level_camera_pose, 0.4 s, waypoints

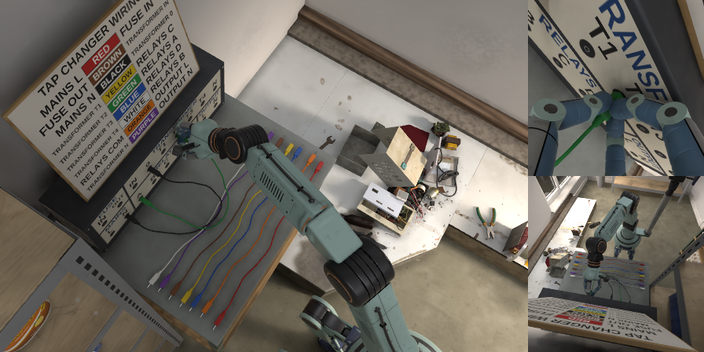R -126 1100 564, -61 68 40, 20 -36 91, 2, tips 0 -13 145, 2 1 140, -12 6 145. Base. Camera 1246, 7 92 39, 100 -7 0
R469775391439568540520464591002t500500500i500500500m500500500 B500500500

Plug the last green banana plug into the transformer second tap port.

R469775391439568540520464591001t500499500i501501500m499501500
